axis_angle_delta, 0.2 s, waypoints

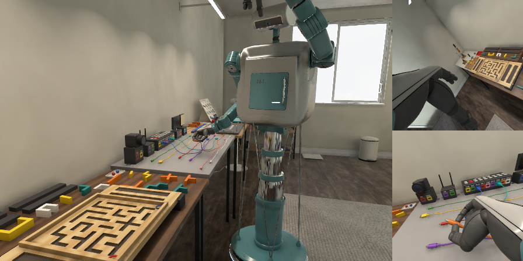R 189 -407 92, 78 -2 -63, -8 -100 -6, 1, tips 19 34 106, 19 55 109, 6 45 62. L 559 99 687, 0 0 -100, -100 0 0, 96, tips 15 12 123, 21 -106 124, 4 -106 125. Base. Camera 1432 473 436, -80 -57 -18, -58 82 0

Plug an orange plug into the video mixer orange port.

right position: -1.8 -2.6 1.1; rotation: 0.08 -0.31 -0.95 9.5; gripper: 0.0; thumb: 0.1 1.1 -0.6; index: 0.2 -1.1 -0.7; middle: 0.0 0.0 0.0
left position: 0.0 0.0 0.0
